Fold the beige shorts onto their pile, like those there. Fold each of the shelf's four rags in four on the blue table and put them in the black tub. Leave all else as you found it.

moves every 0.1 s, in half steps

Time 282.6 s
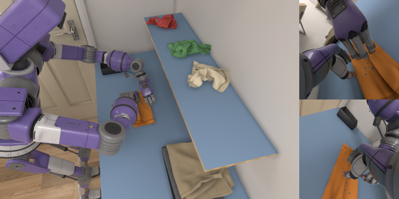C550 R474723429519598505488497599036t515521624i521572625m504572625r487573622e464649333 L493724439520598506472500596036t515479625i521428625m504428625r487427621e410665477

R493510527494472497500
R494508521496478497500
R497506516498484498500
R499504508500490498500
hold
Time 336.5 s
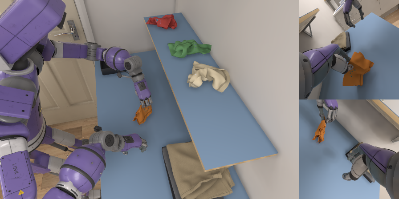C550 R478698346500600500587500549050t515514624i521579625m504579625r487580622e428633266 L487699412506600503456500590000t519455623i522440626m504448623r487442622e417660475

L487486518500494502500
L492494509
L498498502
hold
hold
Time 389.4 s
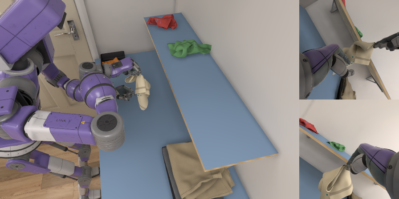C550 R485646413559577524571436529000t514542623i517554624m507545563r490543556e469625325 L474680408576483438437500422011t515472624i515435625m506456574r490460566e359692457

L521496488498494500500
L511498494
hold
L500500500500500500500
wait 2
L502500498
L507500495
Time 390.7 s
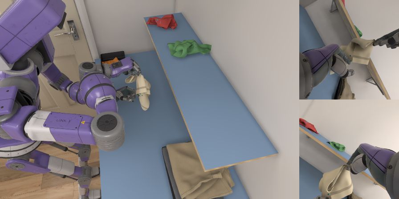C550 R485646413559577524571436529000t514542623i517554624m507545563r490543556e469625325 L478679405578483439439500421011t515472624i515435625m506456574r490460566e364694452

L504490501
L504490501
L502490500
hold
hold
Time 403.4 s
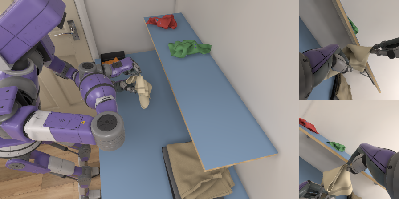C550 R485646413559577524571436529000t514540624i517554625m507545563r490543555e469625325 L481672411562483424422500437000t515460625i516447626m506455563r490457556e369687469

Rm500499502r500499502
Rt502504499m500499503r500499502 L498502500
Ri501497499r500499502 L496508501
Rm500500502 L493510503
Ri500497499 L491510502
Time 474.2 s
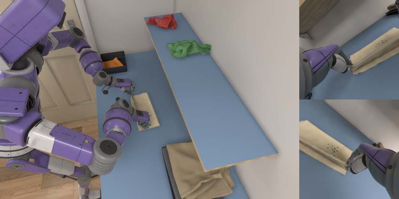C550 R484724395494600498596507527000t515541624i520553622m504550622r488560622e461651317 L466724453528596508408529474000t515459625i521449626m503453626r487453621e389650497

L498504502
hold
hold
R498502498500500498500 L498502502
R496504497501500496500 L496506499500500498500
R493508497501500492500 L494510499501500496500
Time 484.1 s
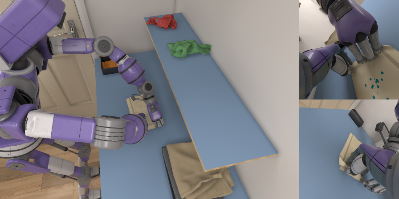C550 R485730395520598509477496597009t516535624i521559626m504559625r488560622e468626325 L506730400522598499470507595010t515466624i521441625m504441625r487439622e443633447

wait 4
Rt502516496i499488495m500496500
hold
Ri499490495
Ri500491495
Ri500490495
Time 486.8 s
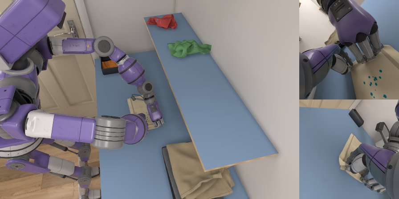C550 R485731395520598508477496597000t517542623i522553623m504555625r488560622e468626325 L506731400522598499470508595000t517459624i523446624m504445625r487439622e443634447

R498492502
R498494500504500503500
R500496500
R500500500502500500500
hold
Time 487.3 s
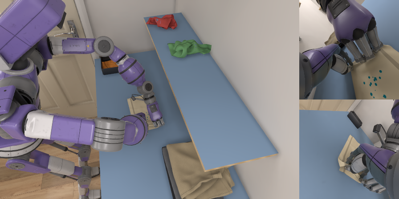C550 R484729395519598511477493597000t517542623i523553623m504555625r488560622e468626323 L506731400522598499470508595000t517459624i523446624m504445625r487439622e443634447

hold
hold
R498498502502500500500t498489501i498510503m500506500r500502500
R497498504504500501500t497481501i498517504m500511500r500507500
R497498504504500501500t498480500i497519503
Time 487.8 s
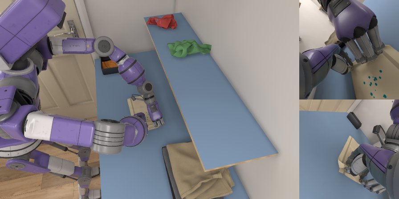C550 R484729395518597513477491597019t515530624i521565626m504563625r488564622e468627322 L506731400522598499470508595000t517459624i523446624m504445625r487439622e443634447

R500500502504500501500t499491500i499507501
Rt501500500i500499499
hold
Rt501503500i501498500
hold
Rt500501500
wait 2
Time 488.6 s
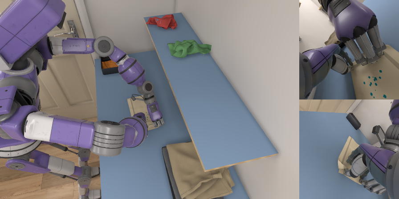C550 R484729396518597515477490597024t515527624i521567626m504566625r488567622e468628321 L506731400522598499470508595000t517459624i523446624m504445625r487439622e443634447

R500504500
R500508500
R500510500
R500508500
R500506500
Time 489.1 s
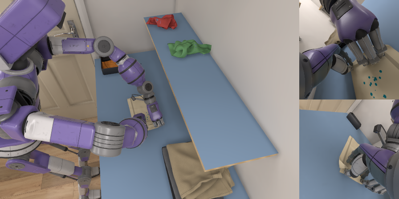C550 R484730396518597514477490597024t515528624i521567626m504566625r488567622e468629321 L506731400522598499470507595000t517459624i523446624m504445625r487439622e443634447

hold
hold
Rt501504501i500491500m500492500r500493500
Rt501512500
hold
hold
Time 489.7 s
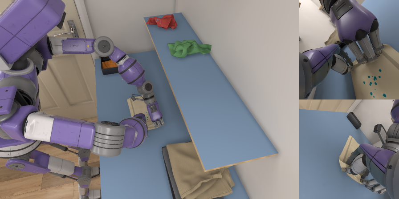C550 R484730395518597514477490597007t514537624i521558626m504559625r488560622e468629322 L506731400522598499470508595000t517459624i523446624m504445625r487439622e443634447

hold
hold
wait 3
Ri500489495m500496500
Rt505521492
Rt506522491i499490495
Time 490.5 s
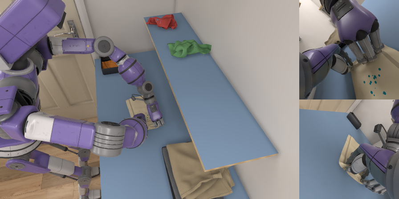C550 R484731396518597514477490597000t515541623i522553623m504556626r488560622e468629321 L506731400522598499470508595000t517459624i523446624m504445625r487439622e443634447

Ri499491495
hold
Ri499488494
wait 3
R500496500 L500496500e496504509
R500492500i498487494 L500492500
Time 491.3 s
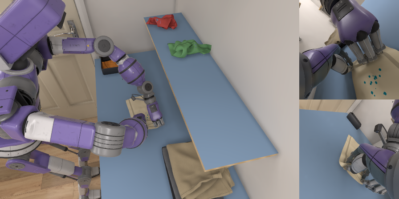C550 R484730396518597515477490597000t516544623i522555623m504556626r488560622e468629322 L506730400522598499470507595000t517459624i523446623m504445625r487439622e443634448

R500486502 L502486502
R500482502 L500482502i498511494
R500478502502500500500 L499478504
R499478506 L497478506502500500500
R498476510504500501500 L498478510504500501500e500476512
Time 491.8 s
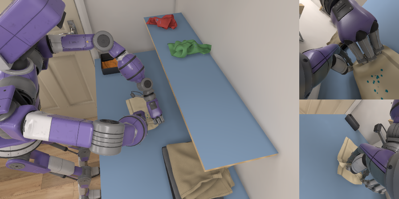C550 R484725397518597516477489597000t515544623i520555623m504556626r488560622e468625321 L505725401522597500470506595000t516459624i522446623m504445625r487439622e443629450

R496478509 L498480512504500503500i498512494e500480512
R496482509502500502500 L498482510e498482510
R496484511 L496484509502500500500e499482508
R498488512502500500500 L498488510e499486508
R499492508 L499492508502500500500e499492506
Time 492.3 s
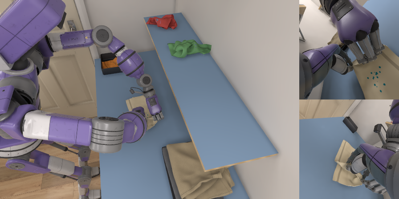C550 R483721400517597517478487597000t515544623i520555623m504556626r488560622e468622321 L505721404521598502470504595000t516459624i521446623m504445625r487439622e443624453

R499496504 Le500496502
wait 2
L500500500
hold
R501502496502500500500 L500498500
R501504492504500501500 L500496500
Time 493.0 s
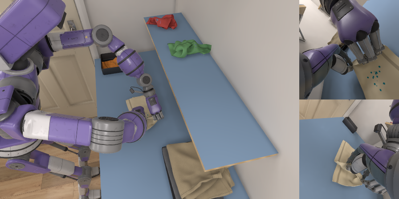C550 R483720400517597518478486596000t515544623i520555623m504556626r488560622e468622321 L505720405521598503470504595000t516459624i521446623m504445625r487439622e443623453

R502508490506500503500 L500496498e499502504
R502510488506500503500 L500496498e497502506
R505512487506500503500 L500494498e499500504
R505512485507500503500 L500492498e499498504
R503514484507500503500 L500494498
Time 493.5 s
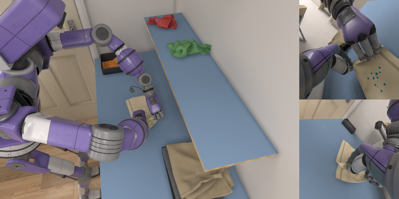C550 R484723397514596524478480595000t515544623i520555623m504556626r488560622e467627316 L505719404521598503470504595000t516459624i521447623m504445625r487439622e442623454

R503510486506500501500 L502494498
R500510490504500501500 L502496498
R501506492504500501500 L502496500
R499504496
hold
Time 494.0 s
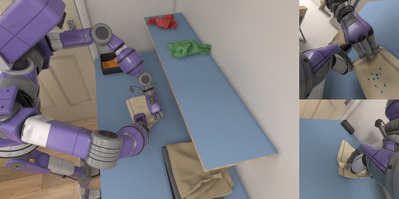C550 R484725394514595528478476595000t515544623i520555623m504556626r488560622e466630313 L505718404521598503470504595000t516459624i521446623m504445625r487439622e442623454

hold
R498502500
Rt501494501i501505502m500503499
R498500498502498502500t501481502i501512503m500510499r500505500
R498498498504498503500t501473501i501521502m500517498r500510499
R503498496506500501500t500480501i500515501m500513500r500510500 L500500500
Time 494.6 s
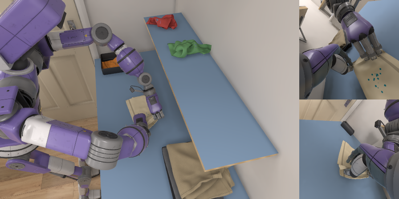C550 R484725394512595530478474594031t516523624i521570626m504569625r488567621e466630313 L505717404521598503470504595000t515459624i521447623m504445625r487439622e442622454

R505498493508500501500t499493500i500506500m500506500r500507500
R508498491507500503500t500501500i500499500
R510498492507500505500t500503500m500499500
R509500494509500506500e494518489
R509502494509500504500e491522484
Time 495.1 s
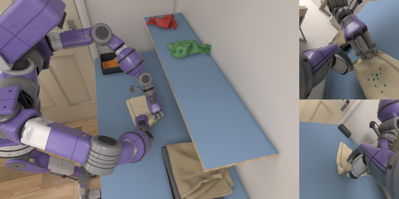C550 R486724392509593537479466591034t515522624i521572626m504572625r488572622e464634311 L505717404521598503470504595000t516459624i521447623m504445625r487439622e442622454

R509500494506500501500e492518488
R507498495504500501500
hold
R500502500502500500500
hold
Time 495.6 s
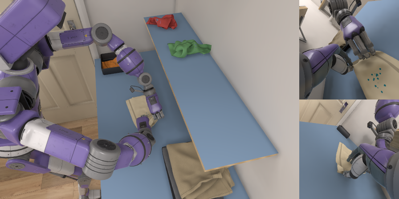C550 R487724391508591540479463590034t515522624i521572626m504572625r488572622e463636309 L505717404521598503470504595000t516459624i521447623m504445625r487439622e442623454

R500500500
hold
hold
hold
hold
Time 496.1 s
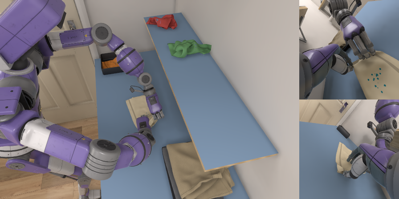C550 R487724391508591540479463590034t515522624i521572626m504572625r488572622e463636309 L505717404521598503470504595000t516459624i521447623m504445625r487439622e442622454

hold
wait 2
R502502498500500498500 L500498500e499504506
R505504497501502496500 L500494502500500502500e499504508
R507508497501504492500 L499492504e499500506
R508508500502504490500 L502490502500500502500e500496502
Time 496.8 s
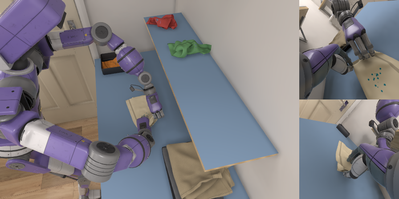C550 R488725391513591540479463590034t515522624i521572626m504572625r488572622e462638308 L505716404520598503470504595000t516459624i521447623m504445625r487439622e442623455

R510510500502504490500 L500490502e499496504
R512510502503504493500 L500490502500500502500e497496507
R511510504503502493500 L499492504499500504500
R511510506501502492500 L499492504
R509506506501502494500
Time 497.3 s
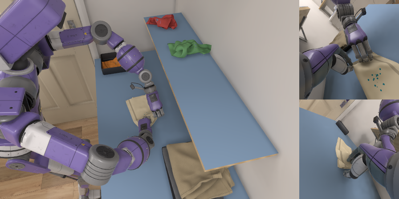C550 R492728392520589542479463590034t515522624i521572626m504572625r488572622e461642307 L505714405518598502470503595000t516459624i521447623m504445625r487439622e441621456

R505504505501502496500 L500496500
hold
L500498500
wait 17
Ri500503500m500504500r500504500
Ri500506500m500511500r500514501
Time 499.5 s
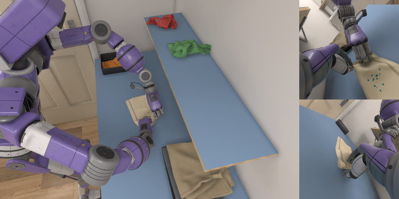C550 R492728393522588542479463590035t515522624i521572626m504572625r488573622e461643307 L505713405518598502470503595000t516460624i521447623m504445625r487439622e441621456

Rr500514500
Rm500507500r500514499
Rr500508499
hold
hold
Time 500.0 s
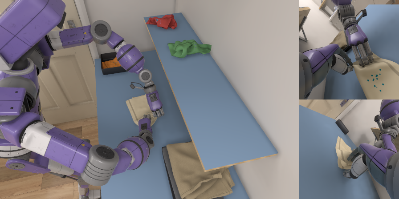C550 R492728393522588542479463590043t515522624i521578626m504583625r487591622e461643307 L505713405518598502470503595000t516460624i521447623m504445625r487439622e441621456

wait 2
R504502501
R507502503
R509502506
R508502510
R504502513
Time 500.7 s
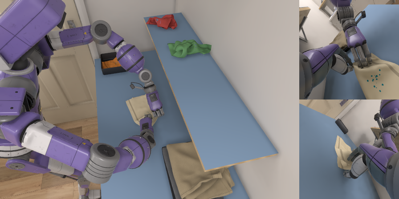C550 R494728394522588542479463590042t515522624i521578626m504583625r487591622e461644309 L505713405518598502470503595000t516460624i521447623m504445625r487439622e441621456

R501502516
R499502516
R495502515
R493502517
R491502515
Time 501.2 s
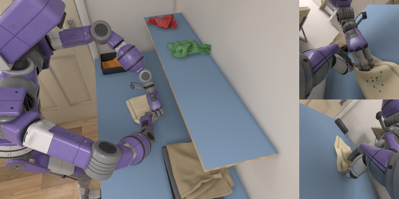C550 R494729398522588542479463590042t514522624i521578626m504583625r487591622e462645312 L505713405518598502470503595000t516460624i521447623m504445625r487439622e441621456

R492502511
R495500507
hold
hold
hold
R501502494
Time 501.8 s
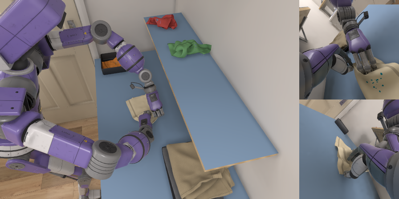C550 R492728400522588542479463590042t515522624i521578626m504583625r487591622e462645312 L505713405518598502470503595000t516460624i521447623m504445625r487439622e441621456

R502502488
R503500484
R502498480
R500498478
R499496475498500502500
